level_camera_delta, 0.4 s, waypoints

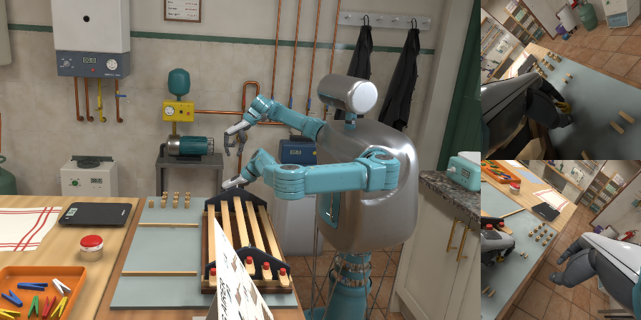R 1 467 1527, 2 98 -17, -100 0 -8, 12, tips 15 28 125, 15 66 126, 6 43 74. L 2 629 1373, 0 100 0, 100 0 -9, 18, tips 15 -24 125, 15 -70 125, 7 -44 74. Base. Camera 1516, 2 31 95, 100 -6 0

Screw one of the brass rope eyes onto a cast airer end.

R500500500500500500501t500500500i500500500m500500500 L500500500500500500491t500494499i500506500m500500500 B500500500
